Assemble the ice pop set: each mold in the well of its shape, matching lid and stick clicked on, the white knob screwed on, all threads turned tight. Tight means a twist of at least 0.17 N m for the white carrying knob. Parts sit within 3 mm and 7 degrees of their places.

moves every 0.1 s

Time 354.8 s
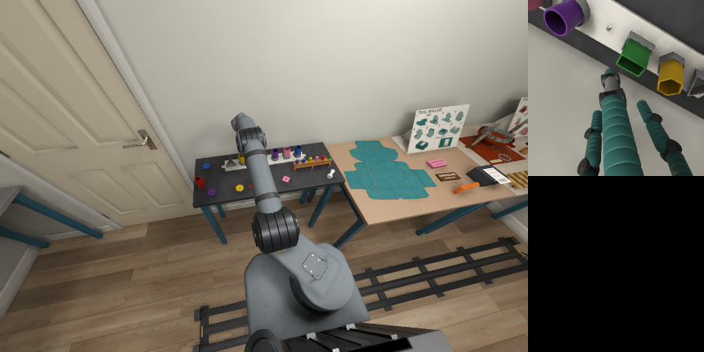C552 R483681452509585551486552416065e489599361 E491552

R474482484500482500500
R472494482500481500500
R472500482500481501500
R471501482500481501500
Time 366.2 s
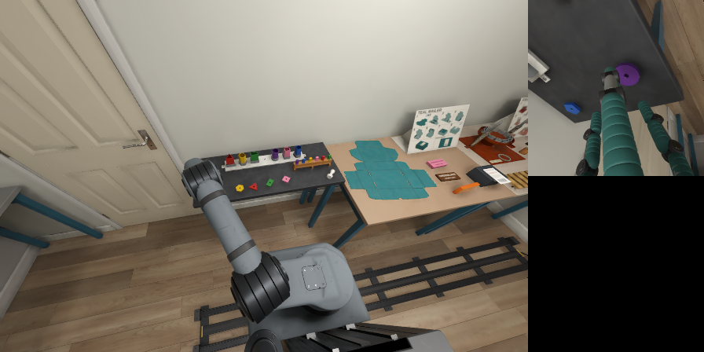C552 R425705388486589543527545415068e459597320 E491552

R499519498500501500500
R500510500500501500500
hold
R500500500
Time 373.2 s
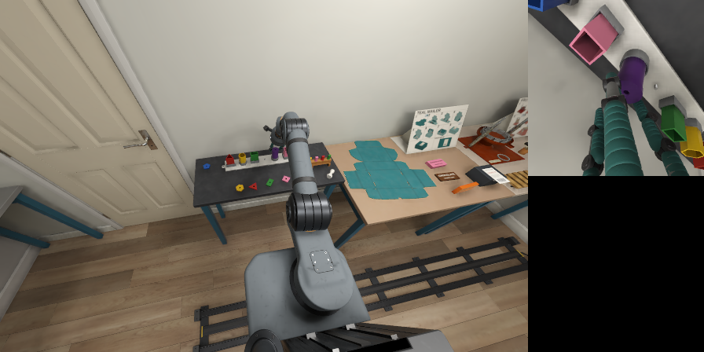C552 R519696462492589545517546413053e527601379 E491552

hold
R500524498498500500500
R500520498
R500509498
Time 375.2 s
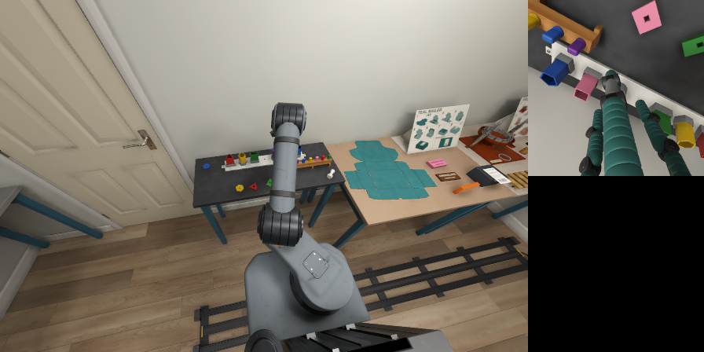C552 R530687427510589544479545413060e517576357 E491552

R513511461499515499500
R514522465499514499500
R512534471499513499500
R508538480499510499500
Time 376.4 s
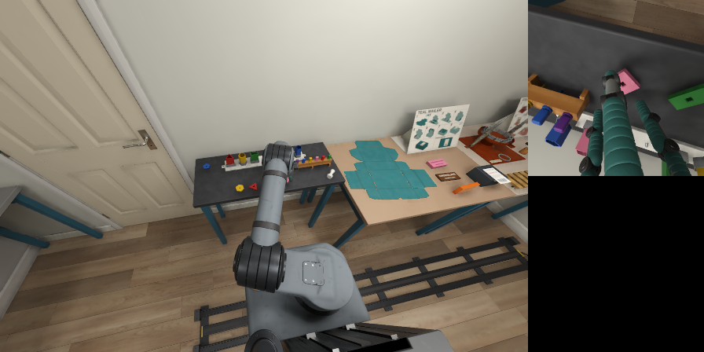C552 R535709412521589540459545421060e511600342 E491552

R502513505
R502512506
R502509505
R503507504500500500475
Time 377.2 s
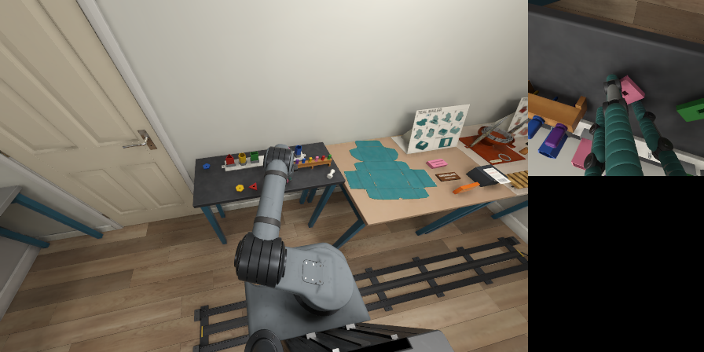C552 R536716414521589539459545421046e512607345 E491552

hold
hold
hold
hold
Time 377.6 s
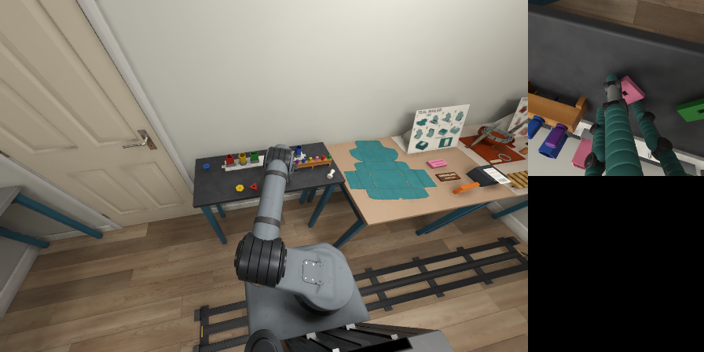C552 R537716414521589540459545421045e512607345 E491552

hold
R500493500
R500484502500499500500
R500476508500496500500
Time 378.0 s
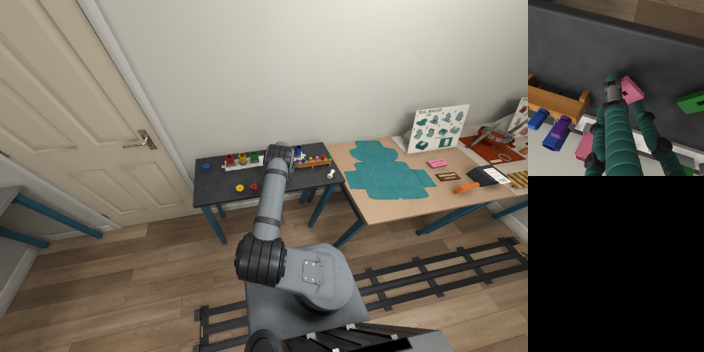C552 R537711415521589540460545420045e512604345 E491552

R501473516500492500500
R500475529499488501500
R501480537499486501500
R502484538500486501500
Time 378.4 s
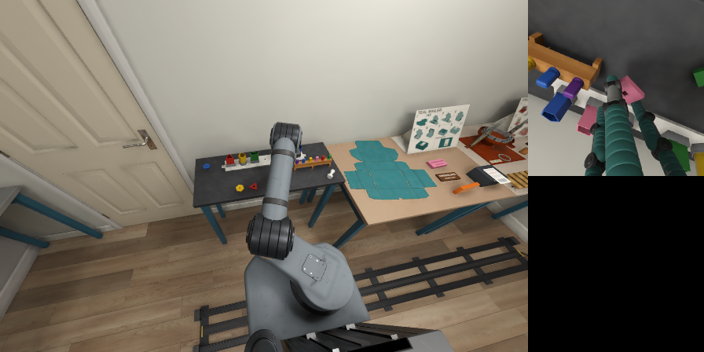C552 R537701428514589542475545414045e517592356 E491552

R502487533500486501500
R502487530500487501500
R502488530501487501500e529489524
R501488531501487501500e526497517
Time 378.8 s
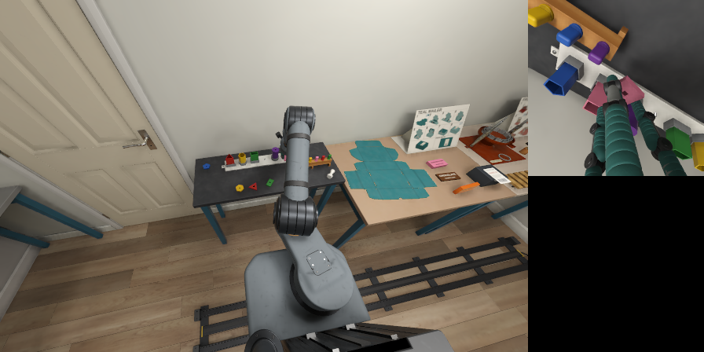C552 R538695441506590544491544411045e527585369 E491552

R500487533500487501500
R499486535500486501500
R499486536501485501500
R499489533501487501500
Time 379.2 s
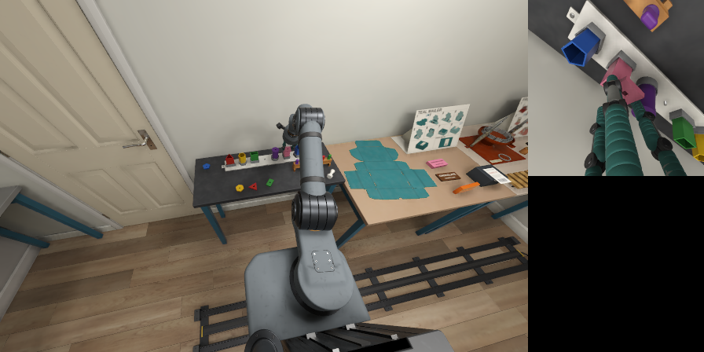C552 R538689456497590544509544411045e537589374 E491552

R499495526501490501500
R499502516501493501500
R499506509501496501500
R500505504501498500500
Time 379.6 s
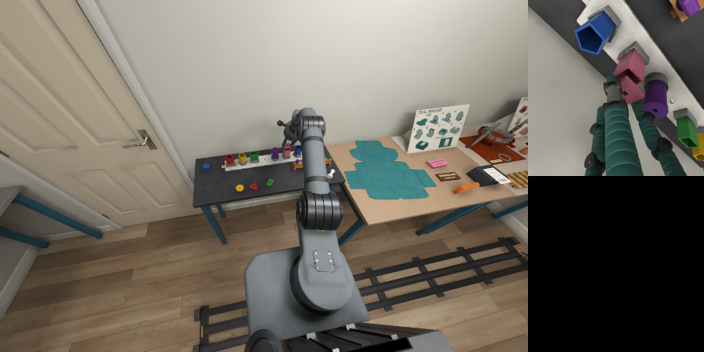C552 R538690462492589544517545412045e541598377 E491552

hold
hold
hold
hold
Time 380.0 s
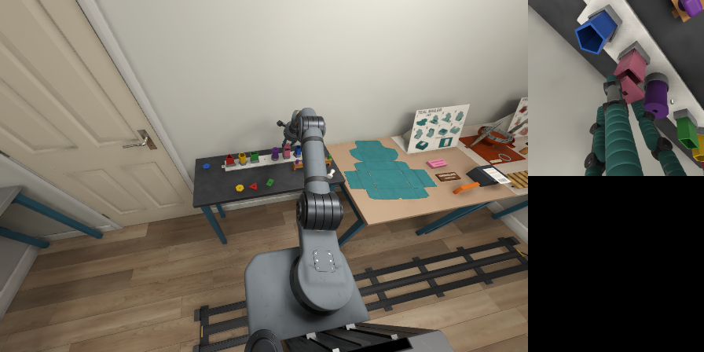C552 R538690462492589544517545412045e541599377 E491552

R501505500500501500500
R502509500500502500500
R501510500
R501509500
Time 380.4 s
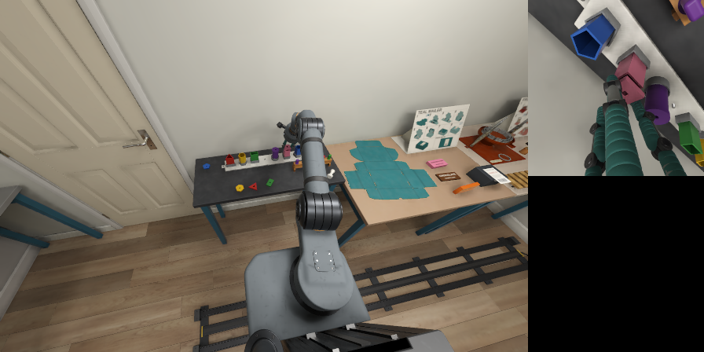C552 R539694462493589544516545412045e541601377 E491552

R500508500
R501507500
R500506500
R500508499
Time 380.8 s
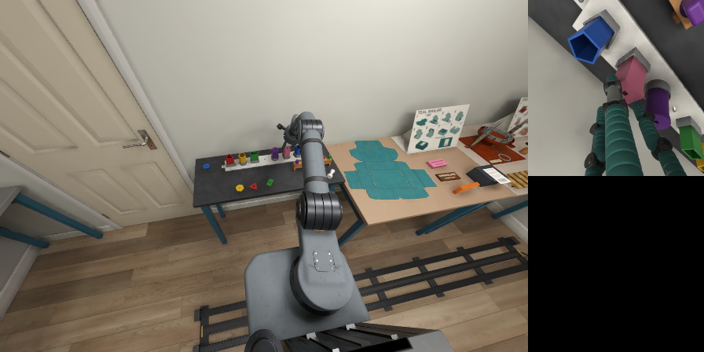C552 R539696463493589545516545412045e541603378 E491552

R500512499
R500516499
R500519498
R500522498
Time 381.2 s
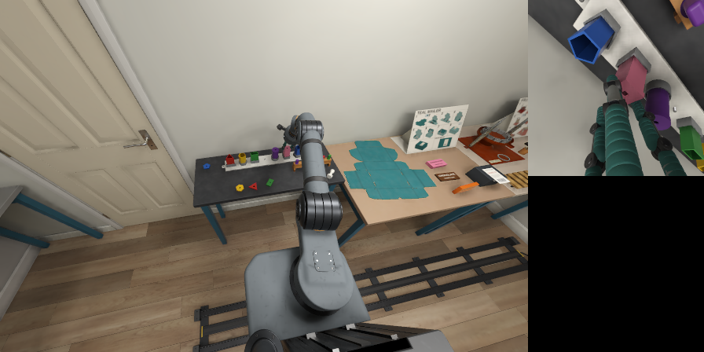C552 R539696464493588546516547413045e541604379 E491552

R500523498
hold
hold
R499512499
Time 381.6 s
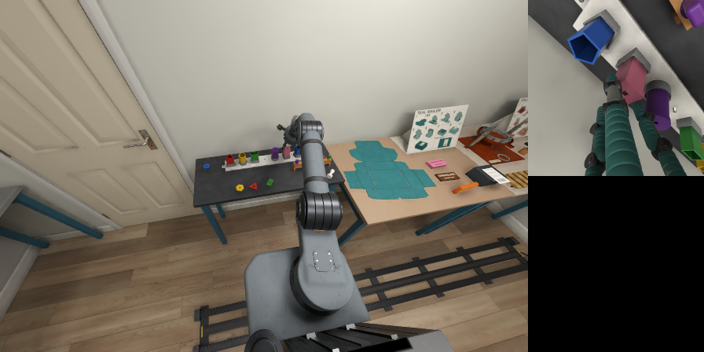C552 R539696464493589546516546413045e541604379 E491552

R499503499498500500510
R499501498
hold
R500499499
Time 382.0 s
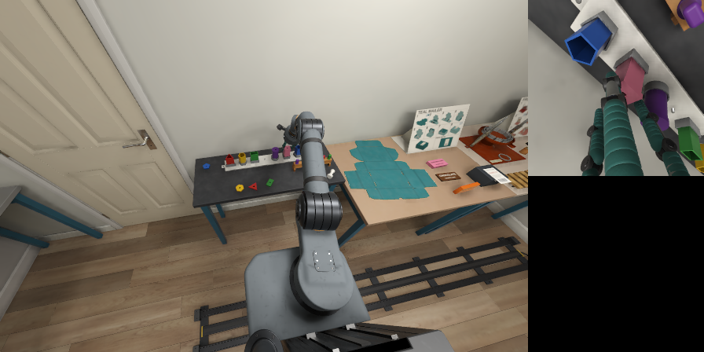C552 R539696462493589544516545412055e541602377 E491552

hold
hold
hold
hold
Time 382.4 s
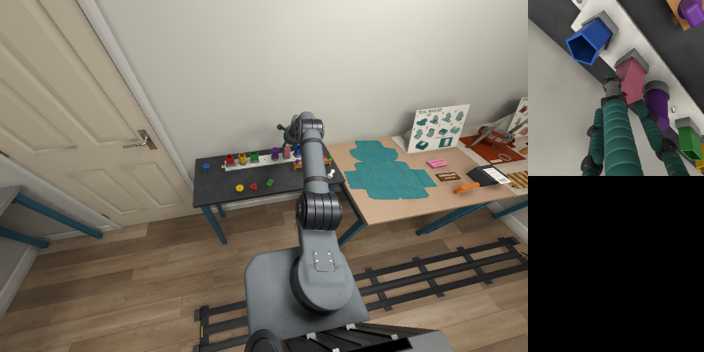C552 R539696462493589544516545412055e541602377 E491552

R500490500
R499480499500499500521
R495472491500495500500
R490471481499491500500
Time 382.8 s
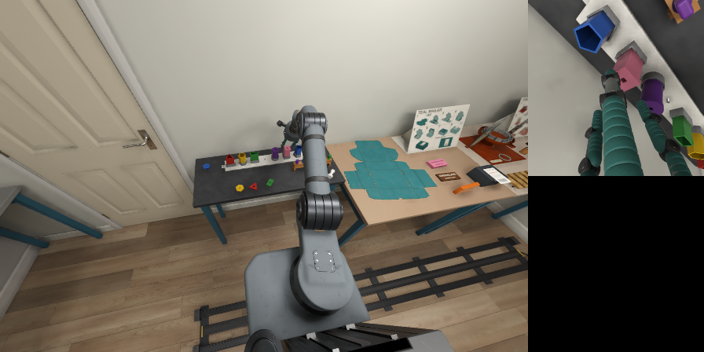C552 R537687459491589544520545413066e541595376 E491552

R485479470499486500500
R480492460499482500500
R478499455499480501500
R478501454499480501500
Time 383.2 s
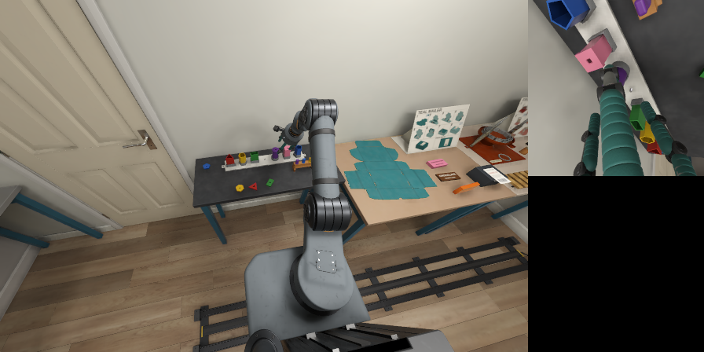C552 R529683443480589540542545421076e543580369 E491552

R479501454499480501500e512484482
R478501454499480501500e512489481
R478500453499480501500
R477502453499480501500
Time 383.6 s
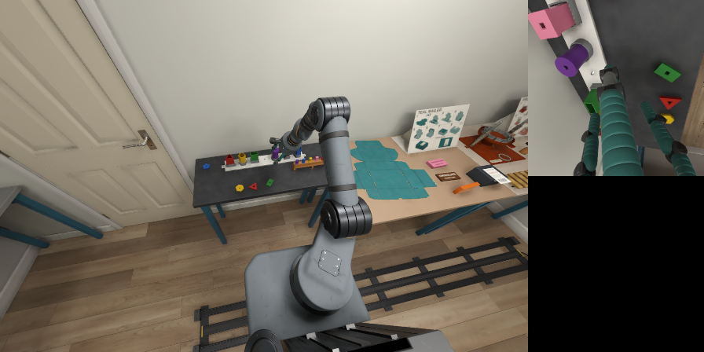C552 R519683423469589533563545436076e547574361 E491552

R477506455499480501500
R479514458499481501500
R485530469499485501500
R492543481499489501500
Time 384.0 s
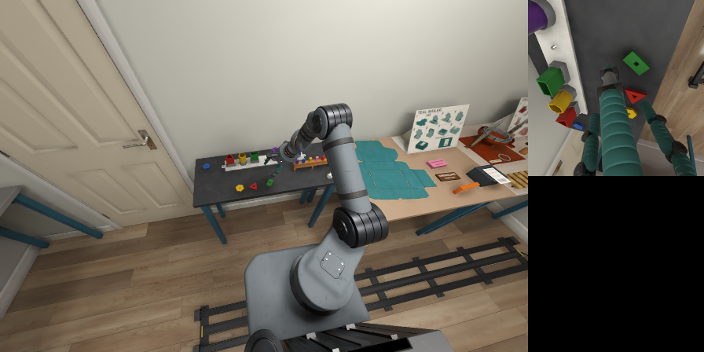C552 R512692408462589524576545453076e548576356 E491552

R496544491499492500500
R498536496500495500500
R499528498500496501500
R500520499500497501500
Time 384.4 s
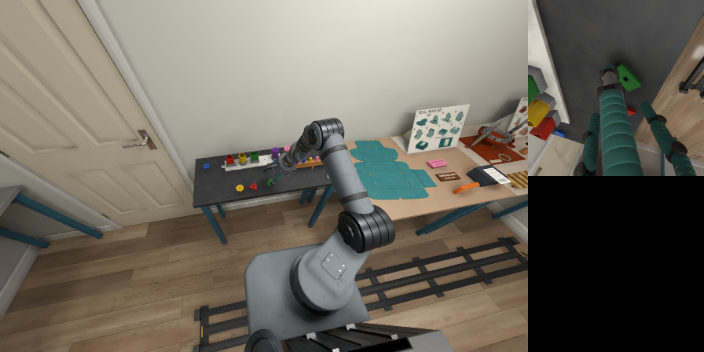C552 R511706406460589520579545459076e548590359 E491552

R501511500
R500504500
hold
hold
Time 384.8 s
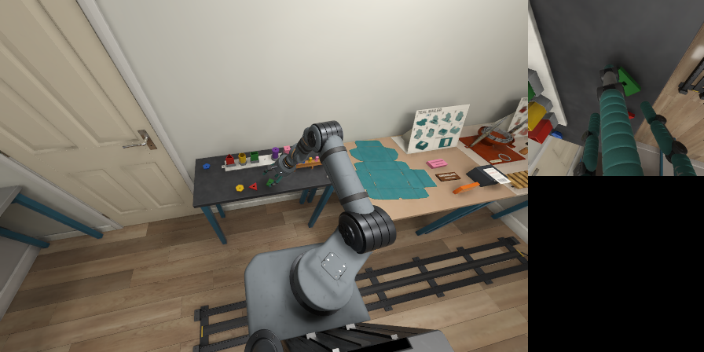C552 R511708406460589520580545460076e548593360 E491552

R497504501
R494509502
R493512503
R494511503
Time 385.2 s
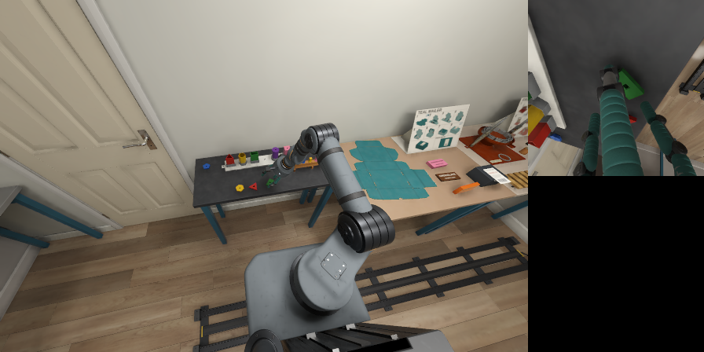C552 R509712407460589520580545459076e547596361 E491552

R495510503
R496508502501500500474
R498505501
R499503500
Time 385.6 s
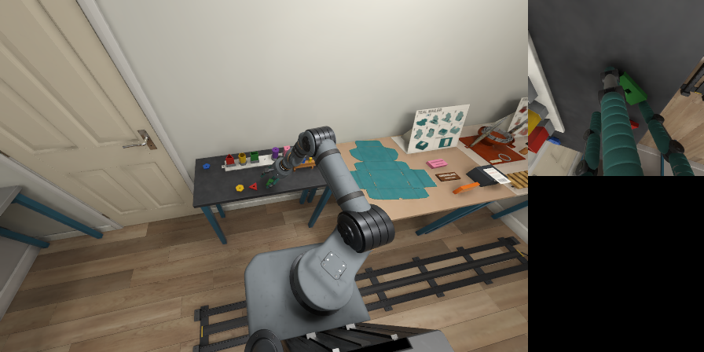C552 R507715407460589520580545460066e545599361 E491552

hold
R500501500
hold
hold
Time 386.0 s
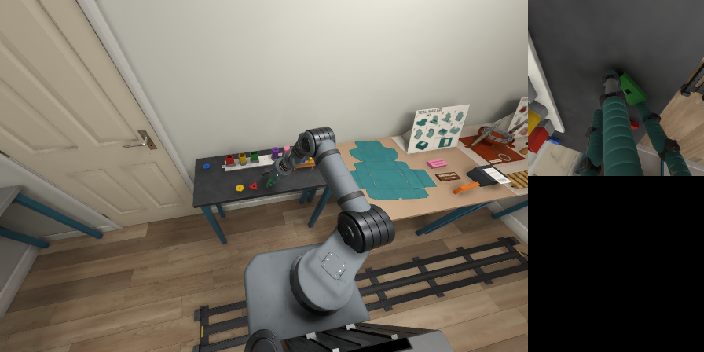C552 R507715407460589521580545460060e545600361 E491552

hold
hold
hold
R499493502500501500500
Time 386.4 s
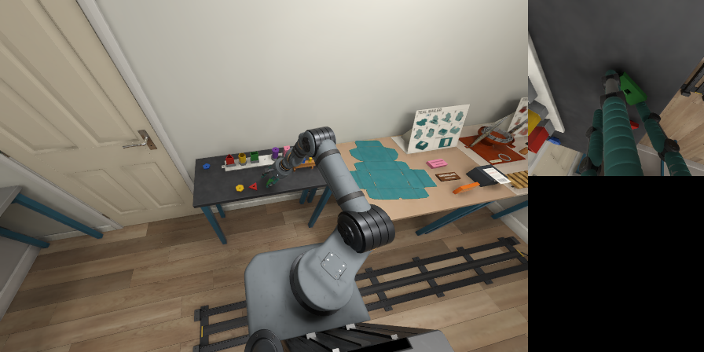C552 R507715407460589520579545460060e545600361 E491552

R498485504500503500500
R494479512500507500500
R489479520500512500500
R486481528500516499500
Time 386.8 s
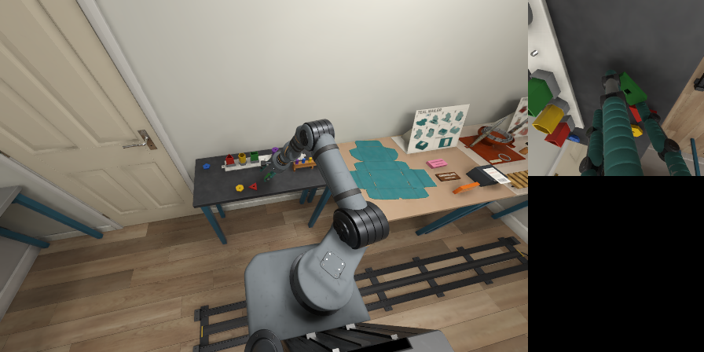C552 R504706414462589526573546449060e542593362 E491552

R484484531500517499500
R483484533500518500500
R484483533500518500500
R485484532501518499500
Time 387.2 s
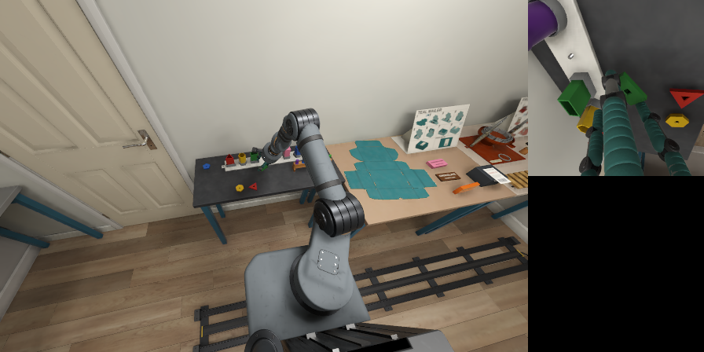C552 R497699428470589534557545431060e531587367 E491552

R484485531501517499500
R484485529501516499500
R486486526500515499500
R486486526501515499500
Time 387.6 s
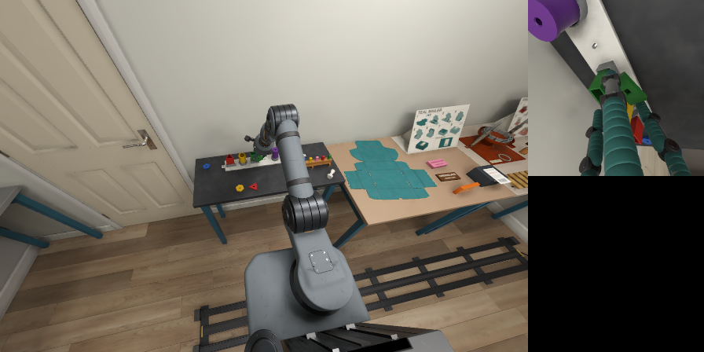C552 R491693440479589540540545420060e515585370 E491552

R487486527501516499500
R488487528501516499500
R491490525501514499500
R492496519501512500500
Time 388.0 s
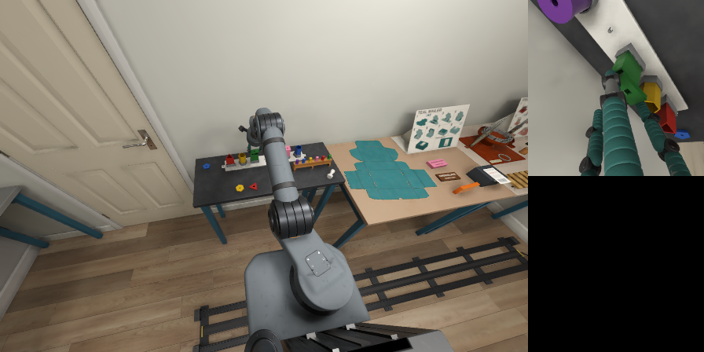C552 R486688451489589544522545414060e504591368 E491552

R495503513501508500500
R497506507501505500500
R499504503
R500501501
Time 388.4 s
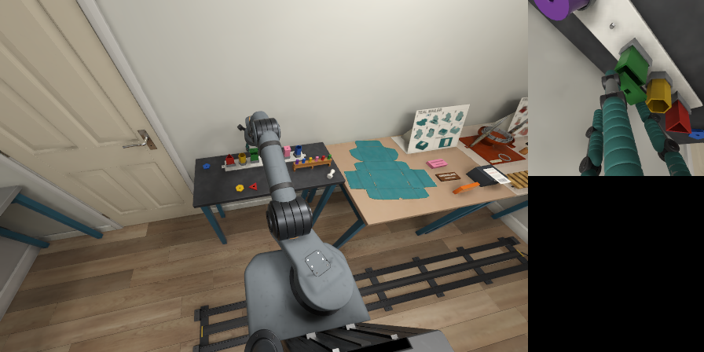C552 R485690453492589545517546413060e501596369 E491552

hold
hold
hold
R501505500
R501510500499499499500
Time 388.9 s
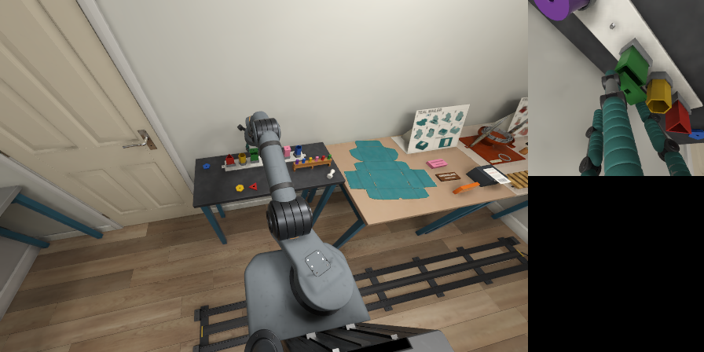C552 R485690453492589545517546413060e501597369 E491552

R501511501
R501509501
R500507500
R500507499
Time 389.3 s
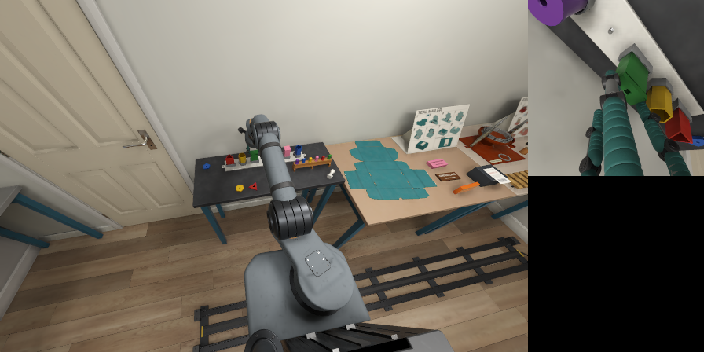C552 R485695454492589544518545412060e501600370 E491552

R500507499
R500509499
R500512499
R500516499
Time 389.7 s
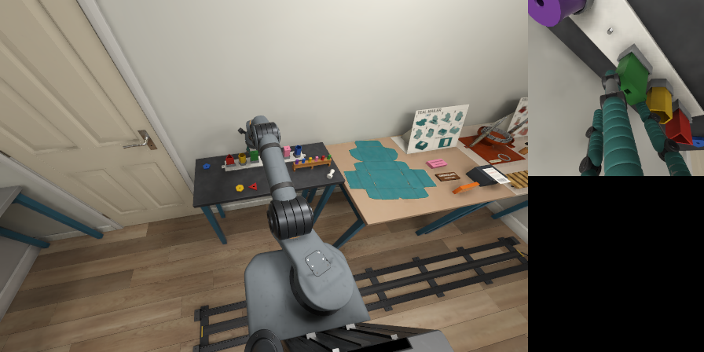C552 R485695455492589545518546413060e501602371 E491552

R501520498
R501523498
hold
hold
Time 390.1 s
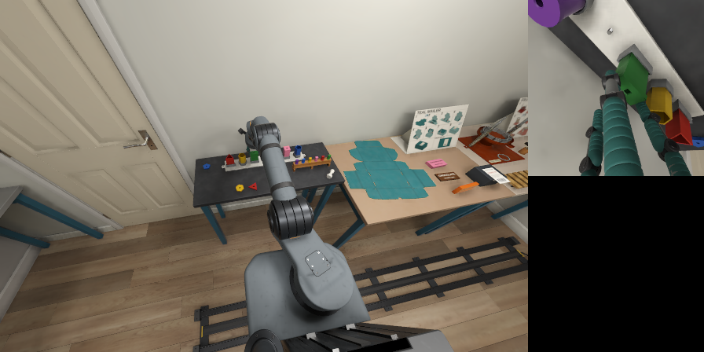C552 R485695455491589545518546413060e501602372 E491552

hold
R500512498
R500503498499501499510
R500501498
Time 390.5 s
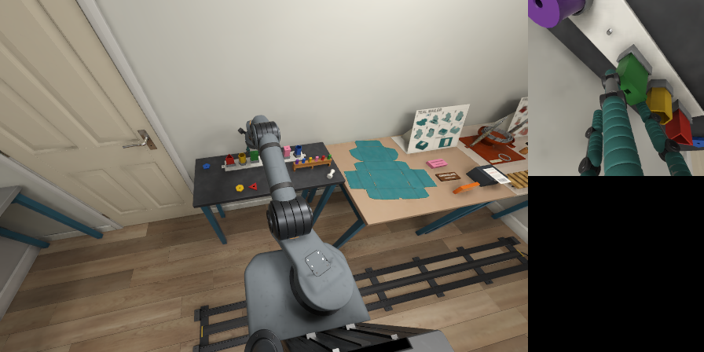C552 R485695454492589545517546413062e501601370 E491552

R500501499499500500500
hold
R501499500
hold
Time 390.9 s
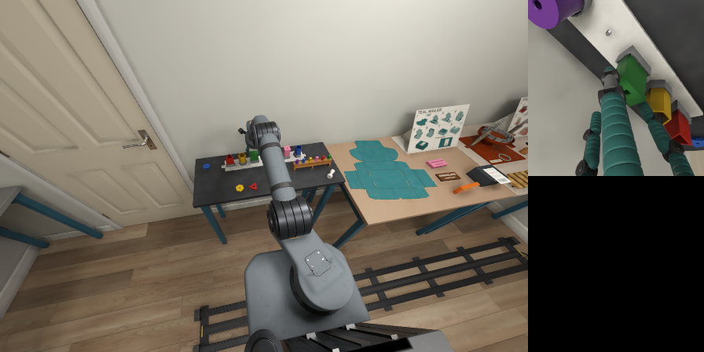C552 R485696453492589544517545412070e501601370 E491552

hold
hold
hold
hold
R500491500
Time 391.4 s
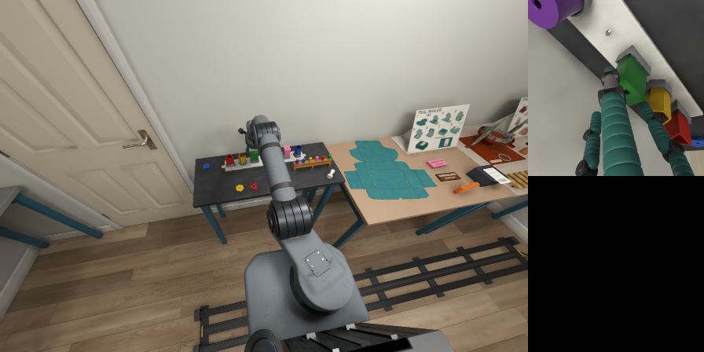C552 R485695453492589544517545412070e502601370 E491552

R499481498500500500496
R496475487500499500500
R491475473500498500500
R486481460500497500500
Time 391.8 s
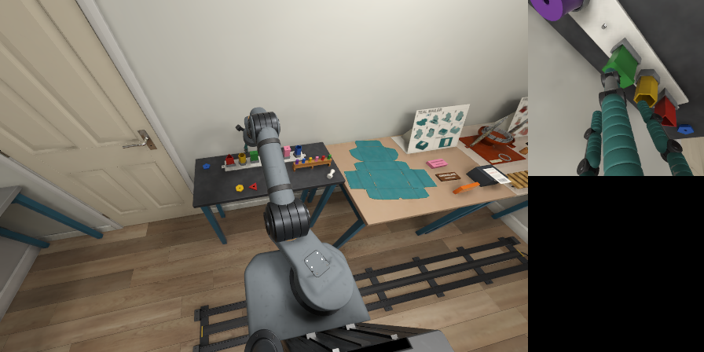C552 R482685446491589545519546413066e500589365 E491552

R483491451499497499500
R482497447499497499500
R482500447499497500500
R483501447499497500500
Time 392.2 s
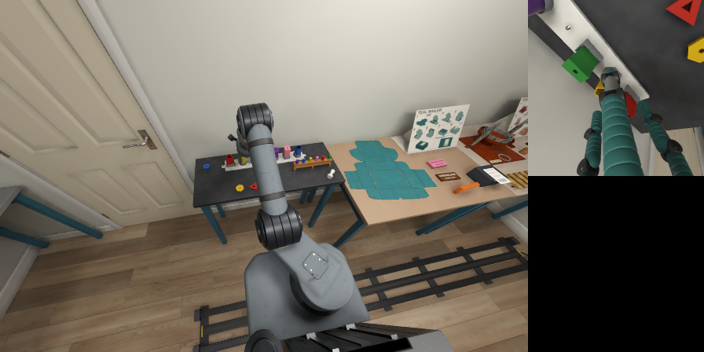C552 R475683423489589544523546414066e494575354 E491552

R483502447499497500500
R483508448499497499500
R484517452499497499500
R487531461e482516486
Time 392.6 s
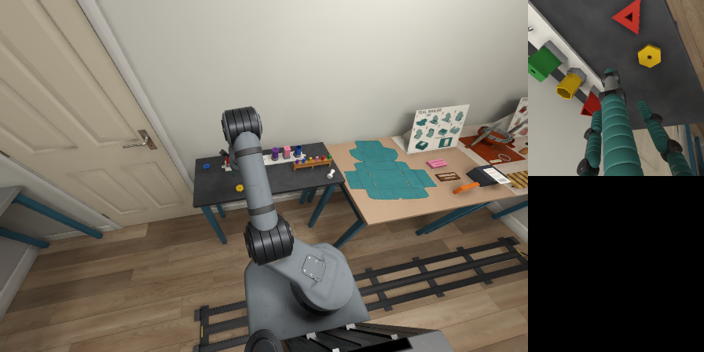C552 R468688402487589543527545415066e486571342 E491552

R493540473499499500500e487525497
R496540485499499500500
R498534493
R500527497500499500500
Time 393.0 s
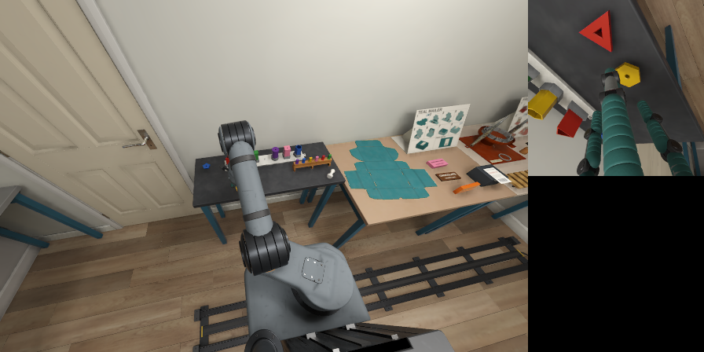C552 R466704396486589543528545415066e482581343 E491552

R500520498
R500511499
hold
hold
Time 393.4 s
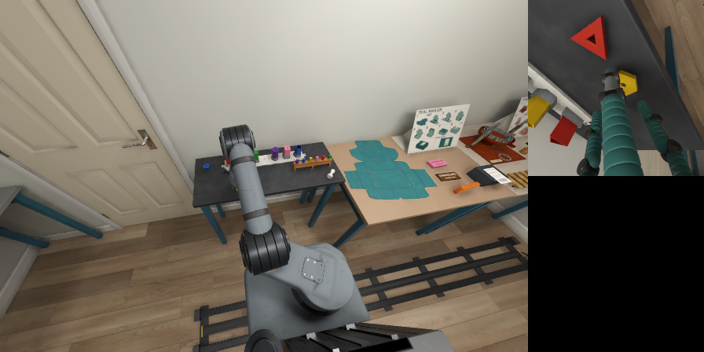C552 R466708395486589543529545415066e481586345 E491552

hold
R498504503
R497509505
R497511506
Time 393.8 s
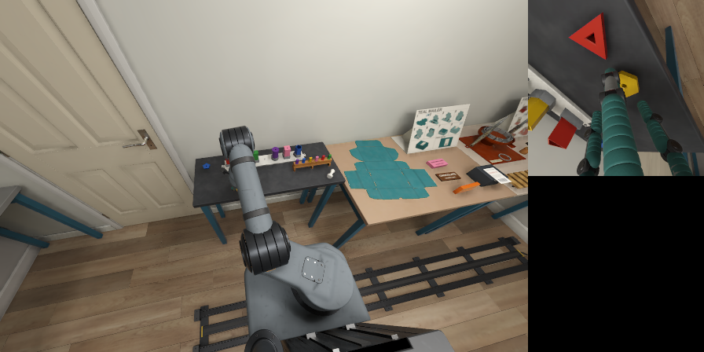C552 R465710397486589543529545415066e481588346 E491552

R497511506
R498510505
R499508504500500500474
R499505502
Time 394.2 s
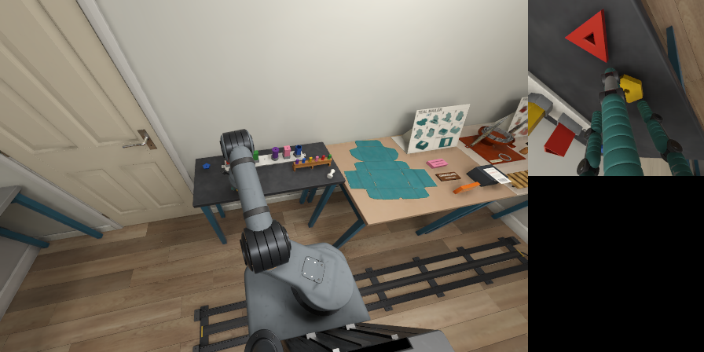C552 R464714399486589543529545415065e480592348 E491552

R500504501
R500502500
hold
hold
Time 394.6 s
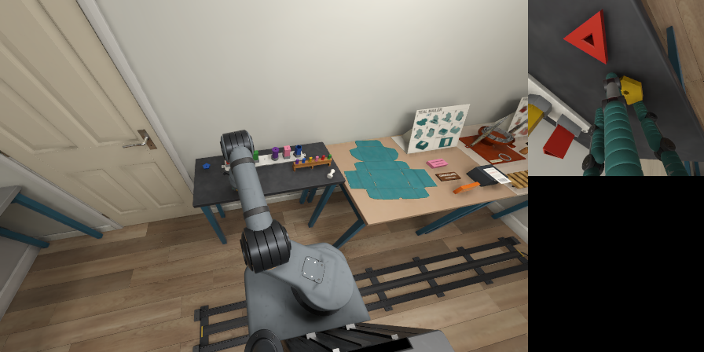C552 R464715399486589543529545415051e480593348 E491552

hold
hold
hold
hold
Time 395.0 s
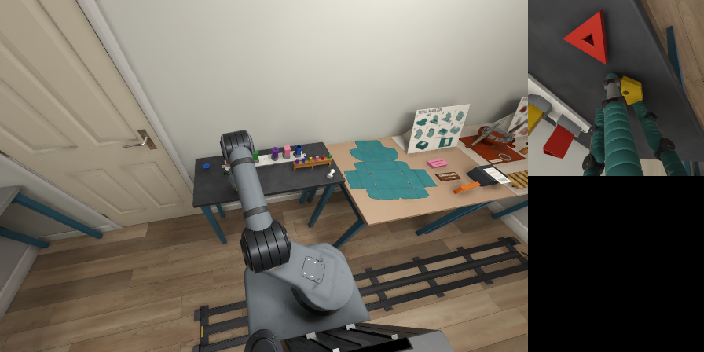C552 R464715399486589543529545415050e480593348 E491552

R500492500
R500484502500499500500
R500476508500497500500
R499472517500495500500
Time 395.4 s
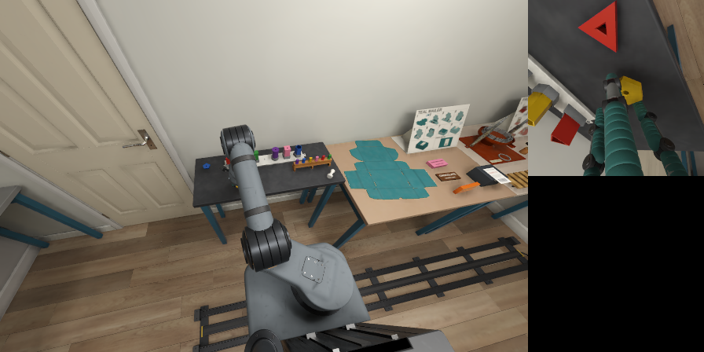C552 R464707401485589543531545416050e481588348 E491552

R499475529499493500500
R500480538499492500500
R501488531500494501500
R501494517500496501500
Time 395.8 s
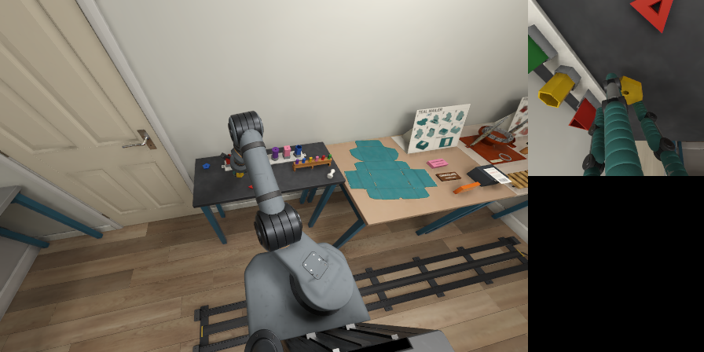C552 R464700413481590540539544419050e486582355 E491552

R499496509
R499495508501498501500
R500497509500498500500
R500497510500498500500
